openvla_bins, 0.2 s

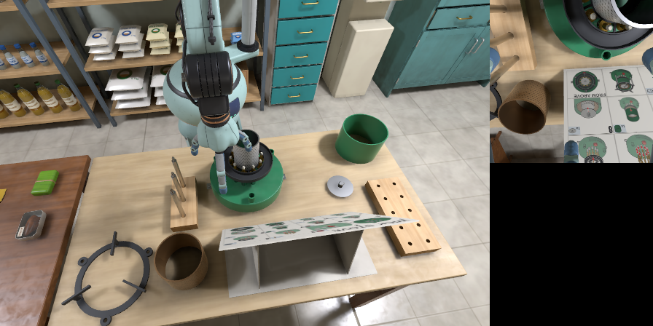R -57 -4 644, 1 60 80, 90 33 -26, 142, tips 0 -81 147, 70 40 147, -70 40 146. Base. Camera 766, -1 -61 -80

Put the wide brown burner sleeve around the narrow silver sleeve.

110 159 116 128 128 128 255 128 128 128 128 128 128 128 128 128 128 128 128
